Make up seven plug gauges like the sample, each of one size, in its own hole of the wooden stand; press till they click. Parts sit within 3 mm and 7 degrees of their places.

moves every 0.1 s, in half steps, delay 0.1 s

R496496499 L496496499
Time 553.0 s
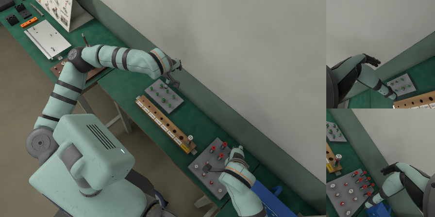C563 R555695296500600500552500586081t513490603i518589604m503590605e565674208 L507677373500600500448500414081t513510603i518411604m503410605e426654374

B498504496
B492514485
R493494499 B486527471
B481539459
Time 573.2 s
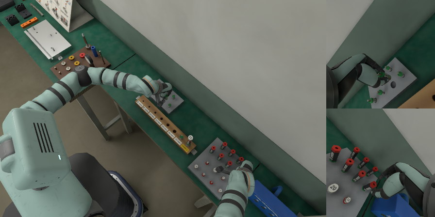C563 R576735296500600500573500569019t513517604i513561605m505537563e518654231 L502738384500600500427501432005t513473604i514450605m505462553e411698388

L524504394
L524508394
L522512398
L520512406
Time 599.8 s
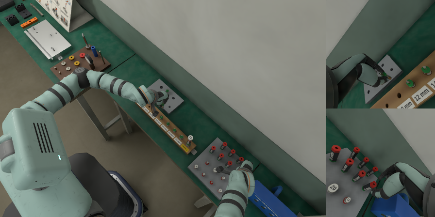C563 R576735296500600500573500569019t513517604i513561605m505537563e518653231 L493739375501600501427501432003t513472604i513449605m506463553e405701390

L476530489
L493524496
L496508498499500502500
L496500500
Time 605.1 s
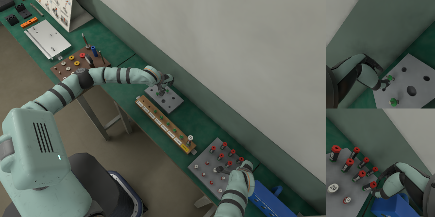C563 R576735296500600500573500569019t513517604i513561605m505537563e518653231 L503743403500600500427500432017t513481604i513440605m506463562e411701387

L498498499
L496510498
L496522500
L497526501
L497526501t500499500i500502500
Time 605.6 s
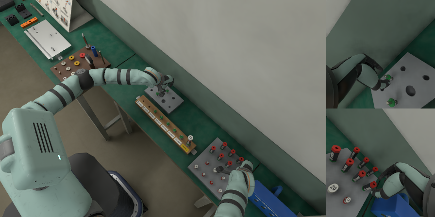C563 R576735296500600500573500569019t513517604i513561605m505537563e518653231 L503745403500600500427500432017t513481604i513440605m506463562e411703387

L498516499t500497500i500503500
L496504498t500499500i500501500
Lt500498500i500502500
Lt500501500i500499500
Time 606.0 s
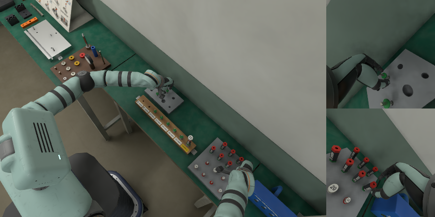C563 R576735296500600500573500569019t513517604i513561605m505537563e518653231 L503750403500600500427500432014t513479604i513442605m506463562e411705386

Lt500499500i500502500
Lt500497500i500504500
hold
Lt500497500i500504500
Lt499497500i500504500
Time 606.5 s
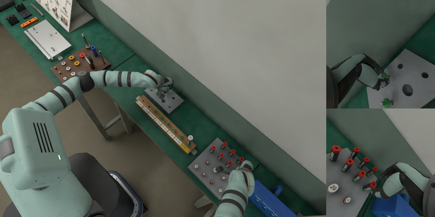C563 R576735296500600500573500569019t513517604i513561605m505537563e518653231 L503750403500600500427500432010t513477604i513445605m506463562e411705386

Li500504500
Lt499497500i500504500
Lt500497500
Lt501498500i501503499
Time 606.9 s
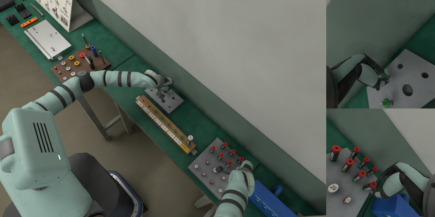C563 R576735296500600500573500569019t513517604i513561605m505537563e518653231 L503750403500600500427500432006t512475604i513449606m506463562e411705386

Lt501495498i501507497m500500498
Lt501491497i502510496m500500497
Lt501490497
Lm500500497
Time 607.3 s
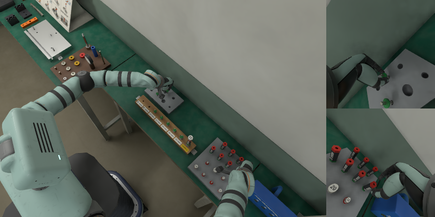C563 R576735296500600500573500569019t513517604i513561605m505537563e518653231 L503750403500600500427500432005t513474604i514451605m506463560e411705386

hold
Lm500500497
hold
hold
L496480498m500500498
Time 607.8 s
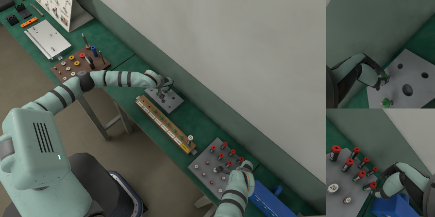C563 R576735296500600500573500569019t513517604i513561605m505537563e518653231 L503750403500600500427500432005t513474604i514451605m506463557e411705386

L493462496e501480507
L477446480e483474518
L455438461m500500498
L436454442
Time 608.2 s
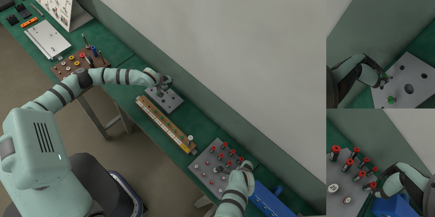C563 R576735296500600500573500569019t513517604i513561605m505537563e518654231 L501743401500600500427500432005t513474604i514451605m506463555e409701389

L424478431
L422502430
L431518439
L454528459
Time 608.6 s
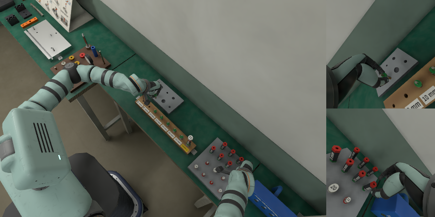C563 R576735296500600500573500569019t513517604i513561605m505537563e518654231 L486738387501600501427501432005t513474604i514451605m506463553e397700394

L476532478
L489522491
L495508497
hold
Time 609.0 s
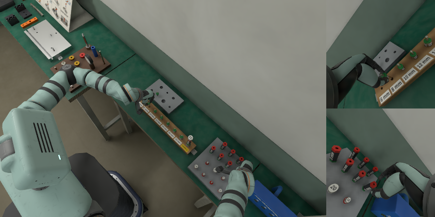C563 R576735296500600500573500569019t513517604i513561605m505537563e518654231 L480744381500600500427500432005t513474604i514451605m506463553e393704394

hold
hold
L498498499
L498500499
L496504498
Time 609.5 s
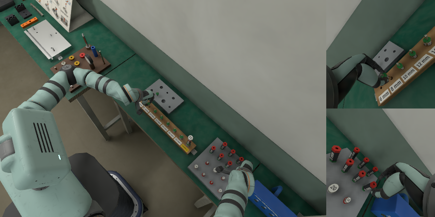C563 R576735296500600500573500569019t513517604i513561605m505537563e518654231 L480744381500600500427500432005t513474604i514451605m506463553e393704394

L496506498
L497506501
L497506501
hold
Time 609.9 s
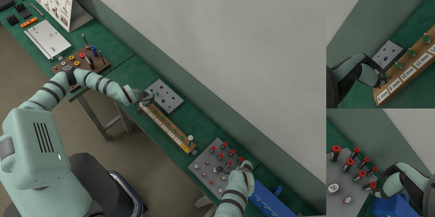C563 R576735296500600500573500569019t513517604i513561605m505537563e518654231 L480746381500600500427500432005t513474604i514451605m506463553e393705394

hold
Lt502490497i501508498m500499499
hold
L498498499
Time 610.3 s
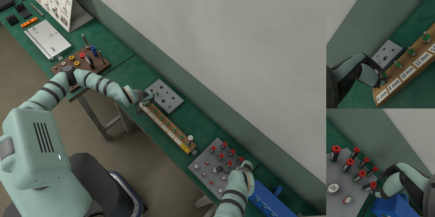C563 R576735296500600500573500569019t513517604i513561605m505537563e518654231 L480747381500600500427500432005t513474604i514451605m506463553e393705394

L498502499
L498508499
L498506499
L498502499t501494498i501507497
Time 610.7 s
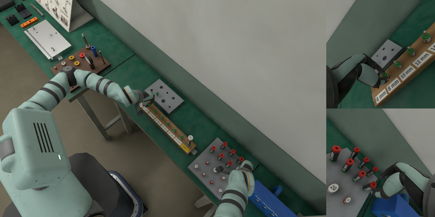C563 R576735296500600500573500569019t513517604i513561605m505537563e518654231 L480748381500600500427500432004t514473604i514450605m506462552e393706394

Lt500498499i500502499
Lt500501500i500499500
Lt500501500i500499500
Lt500502500i500498500
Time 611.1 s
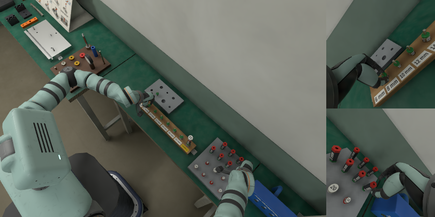C563 R576735296500600500573500569019t513517604i513561605m505537563e518654231 L480749381500600500427500432007t514474604i514449605m506462552e393706393

Lt500502500i500498500
Lt500506500i500493500m500500502
Lt499506500i499492500m500501505
Lt499504501
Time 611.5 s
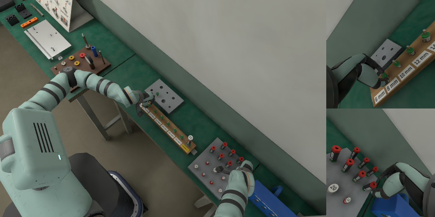C563 R576735296500600500573500569019t513517604i513561605m505537563e518654231 L480749381500600500427500432011t514477604i514446605m506462553e393706393

Lm499500505
Lm499500505
hold
Lm500501503
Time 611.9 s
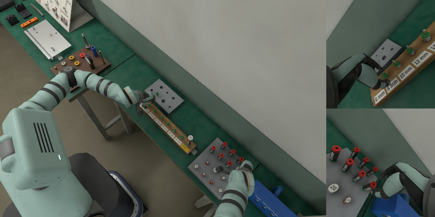C563 R576735296500600500573500569019t513517604i513561605m505537563e518654231 L480749381500600500427500432018t513481605i513439605m505463559e393706393

Li500501500m500500501
Lm500500501
L497494501
L496476500
L497452501
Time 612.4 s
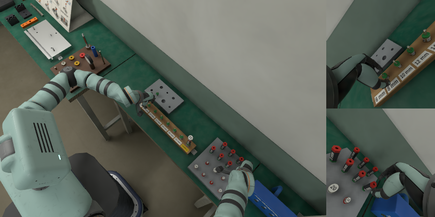C563 R576735296500600500573500569019t513517604i513561605m505537563e518654231 L480747381500600500427500432017t513481605i513440605m505464562e393705394

L506436510
L515432527
L528450552
L538474571
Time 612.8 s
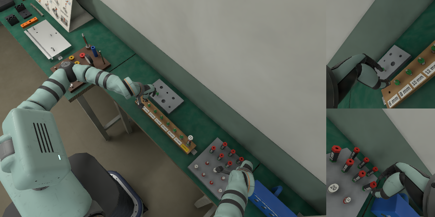C563 R576735296500600500573500569019t513517604i513561605m505537563e518654231 L484734387500600500427500432017t513481605i513440605m505463562e396698395

L535506565
L524530548
L512536525
L501534507
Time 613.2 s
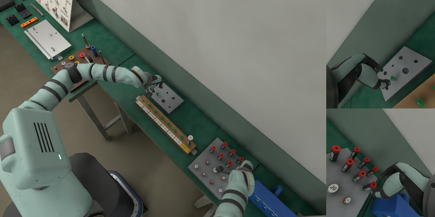C563 R576735296500600500573500569019t513517604i513561605m505537563e518654231 L490738398499600499427499432017t513481605i513440605m505463562e399700394

L498522499
L498508499
hold
hold
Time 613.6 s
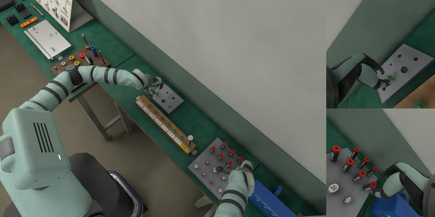C563 R576735296500600500573500569019t513517604i513561605m505537563e518654231 L490742398500600500427500432017t513481605i513440605m505463562e399703393

L496498500
hold
L498498499
L498510499
L497522501
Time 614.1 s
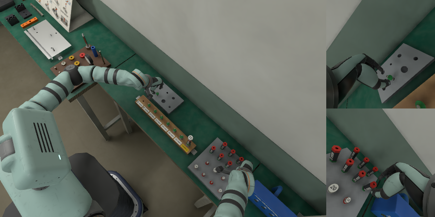C563 R576735296500600500573500569019t513517604i513561605m505537563e518654231 L490743398500600500427500432017t513481605i513440605m505463562e398703393

L497526501
L496526498t500499500
L496516498t500494499i500505499
L498504499t500499500i500502500
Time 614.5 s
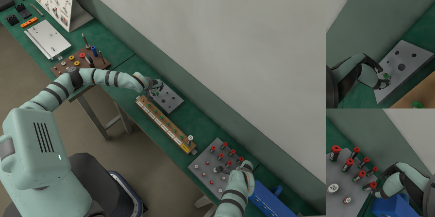C563 R576735296500600500573500569019t513517604i513561605m505537563e518654231 L490749399500600500427500432017t513481605i513440605m505463562e398706392

hold
hold
Lt500497500i500502500
Lt500495500i500505500
Lt500495500i500505500
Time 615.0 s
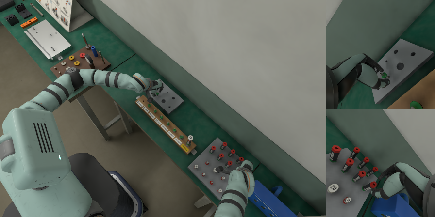C563 R576735296500600500573500569019t513517604i513561605m505537563e518654231 L490750399500600500427500432014t513479605i513442605m505463562e398706392

Lt500495500i500505500
Lt499495500i500505500
Lt499495500i500505500
Lt500498499i500502499
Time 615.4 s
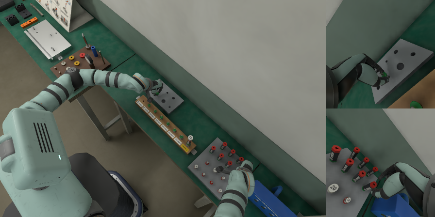C563 R576735296500600500573500569019t513517604i513561605m505537563e518654231 L490750399500600500427500432005t513473605i513447606m505463562e398706392

Lt501495498i501506498m500500499
Lt502490496i502510496m500500497
Lt502489496i502510496
Lm500500497
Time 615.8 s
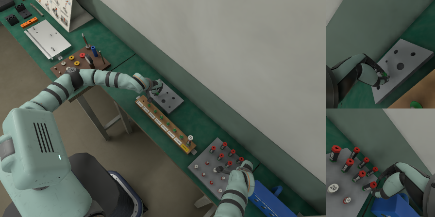C563 R576735296500600500573500569019t513517604i513561605m505537563e518654231 L490750399500600500427500432004t513472604i513449605m505463561e398706392

Li501510497m500500497
Lt500493498i500507498
Lt500496499i500504499m500500497
hold
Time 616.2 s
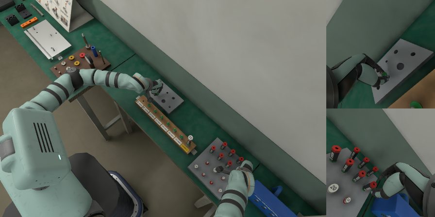C563 R576735296500600500573500569019t513517604i513561605m505537563e518654231 L490750399500600500427500432003t513471604i513449605m505463557e398706392

hold
L496482498
L491468495
L468462484e479478513
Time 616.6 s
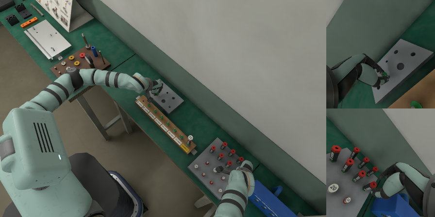C563 R576735296500600500573500569019t513517604i513561605m505537563e518654231 L490747398500600500427500432004t513472604i513449605m505463555e398705392

L440462472
L425470463i501505499m500500501
L425482463t500494498i501506498
L446504474t500493498i501508498m500500499
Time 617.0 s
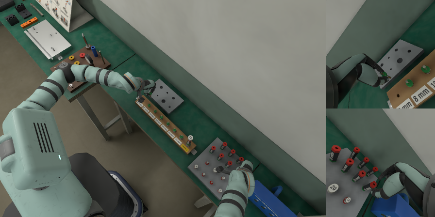C563 R576735296500600500573500569019t513517604i513561605m505537563e518654231 L479741393501600500427501432004t513472604i513448605m505463556e389702396

L473518487t501492498
L489516494t501493498i501507498m500500498
L496508498t501496499i501504499
Lm500500501
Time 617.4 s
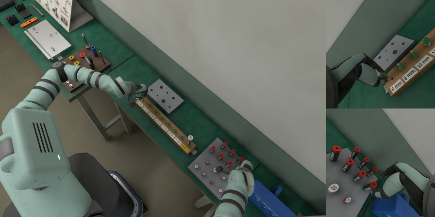C563 R576735296500600500573500569019t513517604i513561605m505537563e518654231 L472744389500600500427500432003t513472604i513449605m505463555e383702397

hold
hold
hold
L498500499
L498504499
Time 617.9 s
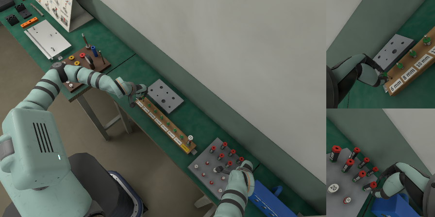C563 R576735296500600500573500569019t513517604i513561605m505537563e518654231 L472744389500600500427500432004t513472604i513449605m505463555e383703397

L497506501
L497506501
L496506498
hold
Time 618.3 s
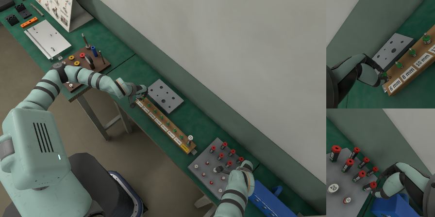C563 R576735296500600500573500569019t513517604i513561605m505537563e518654231 L472746389500600500427500432004t513472604i513449605m505463555e383704396

L498498499
hold
hold
L498502499
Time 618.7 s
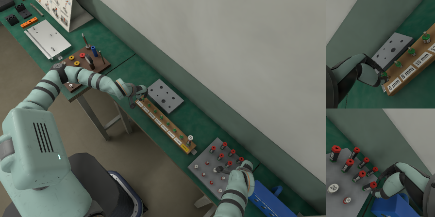C563 R576735296500600500573500569019t513517604i513561605m505537563e518654231 L472747389500600500427500432004t513472604i513449605m505463555e383704396

L496508498
L496506498
L498502499t500497499i500504499
L498500499t500499500i500501500
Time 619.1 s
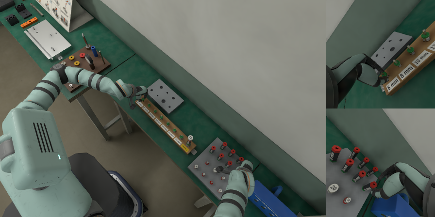C563 R576735296500600500573500569019t513517604i513561605m505537563e518654231 L472748389500600500427500432004t513472604i513449605m505463555e383705396

Lt500501500i500499500
Lt500501500i500499500
Lt500502500i500498500
Lt500502500i500497500
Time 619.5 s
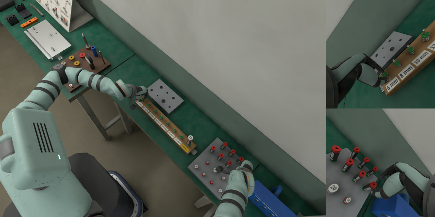C563 R576735296500600500573500569019t513517604i513561605m505537563e518654231 L472749389500600500427500432006t513474604i513447606m505463555e383705396

Lt500506500i500494500m500500501
Lt500506500i500494500m500500502
Lt500505500
Lm500500505
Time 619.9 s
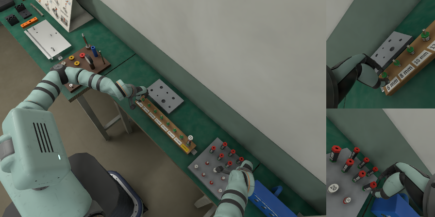C563 R576735296500600500573500569019t513517604i513561605m505537563e518654231 L472749389500600500427500432014t513478604i513442606m505463556e383705396

hold
Lt500501500m500500504
hold
hold
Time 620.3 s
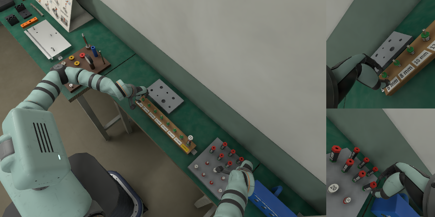C563 R576735296500600500573500569019t513517604i513561605m505537563e518654231 L472749389500600500427500432017t513481604i513440606m505463562e383705396

L498476499
L496454500
L488438505
L478428515
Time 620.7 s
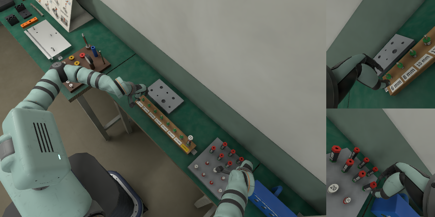C563 R576735296500600500573500569019t513517604i513561605m505537563e518654231 L471742389500600500427500432017t513481604i513440606m505463562e383703397

L457436533
L434452548
L422460558
L419462560
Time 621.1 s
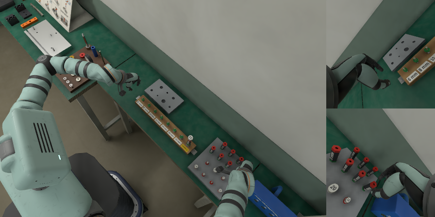C563 R576735296500600500573500569019t513517604i513561605m505537563e518654231 L461730398500600500427500432017t513481604i513440606m505463562e372694399

L419462560
R498500499 L421464559
R502516501 L421464559
R505532503500502500500 L422466558
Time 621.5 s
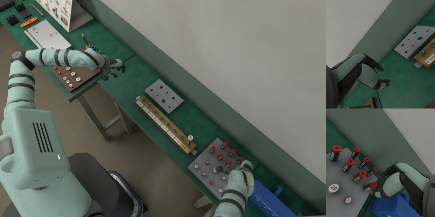C563 R576735296500600500573500569019t513517604i513561605m505537563e518654231 L443722412500600500427500432017t513481604i513440606m505463562e353684397

R504540500 L427474553
R500540500t500502500i500499500e509528512 L437486548
R498524499t500503500i500498500m500500499 L459508528
R497508496t500507499i500494499m500500498 L481524510
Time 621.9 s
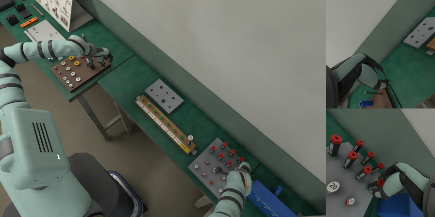C563 R577744297500600500573501568018t513518604i513561605m505537563e520659234 L428718423500600500427500432017t513481604i513440606m505463562e339674391

Rt500499500i500501500m500500499 L494518503
R498498499t500503500i500497500 L497506501
Rt500498501i500501501m500500501
Rt500500501
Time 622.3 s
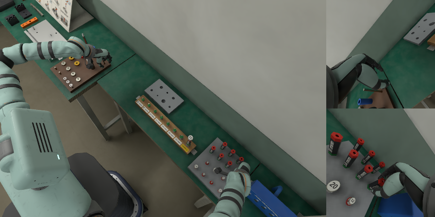C563 R577745297500600500573500568014t513521604i513559605m505536562e520660235 L427722424500600500427500432017t513481604i513440606m505463562e337674390

Rt500504500i500496500 L499496497
Rt500505500
Rt500505500i500495500
Rt500504500i500496500
Rt499500500i500496500
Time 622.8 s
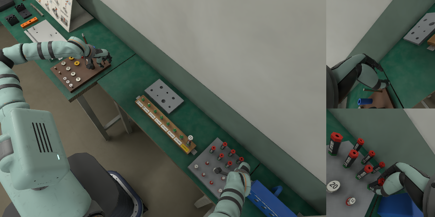C563 R577745297500600500573500568008t513524605i513555605m505536562e520659235 L427722424500600500427500432017t513481604i513440606m505463562e337674390

Rt500499500i500495500
Rt500504499i500497499
Rt501509498i501494498m500500498
Rt501513496i501491496m500500497
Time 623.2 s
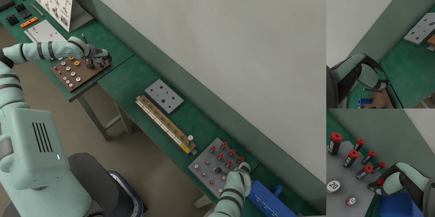C563 R577745297500600500573500568007t513524605i513551606m505536562e520659235 L427722424500600500427500432017t513481604i513440606m505463562e337674390

hold
Ri502490497m500500497
hold
Rt501510497m500500497
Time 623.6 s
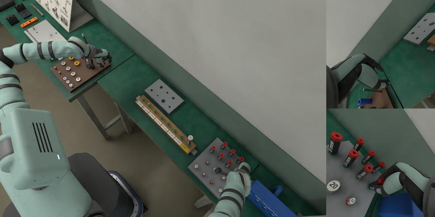C563 R577745297500600500573500568004t513527604i513552605m506537559e520660235 L427722424500600500427500432017t513481604i513440606m505463562e337674390

hold
hold
Rm500500498
hold
R499498497 L499496497
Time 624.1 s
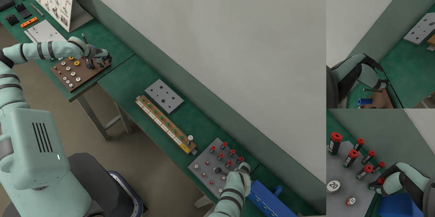C563 R577745297500600500573500568004t513527604i514552605m506537555e520659235 L427722424500600500427500432017t513481604i513440606m505463562e337674390

Rm500501498
hold
hold
R496484498
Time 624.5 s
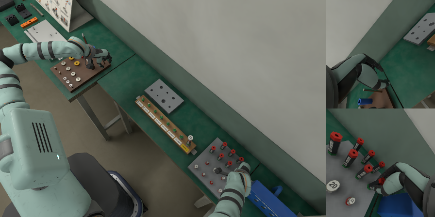C563 R577745296500600500573500568005t513527604i514552605m506538553e520660234 L427722424500600500427500432017t513481604i513440606m505463562e338674390

R496466498
R493444501
R485428510
R468424526
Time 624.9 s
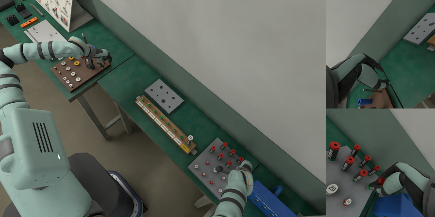C563 R577736297500600500573500568005t513527604i514552605m506538553e519656232 L427722424500600500427500432017t513481604i513440606m505463562e338674390

R448430540 L498498499
R431454555e485470519
R420480566e495492525
R418492569e506514522
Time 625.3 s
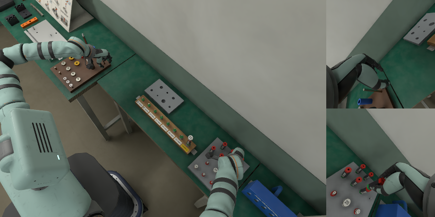C563 R564725308500600500573500568005t513527604i514552605m506538553e515648233 L427722424500600500427500432017t513481604i513440606m505463562e338674390

R416492570e515534518
R415492567e524556515
R437490548e521554507
R474492518e512530502 L499496497
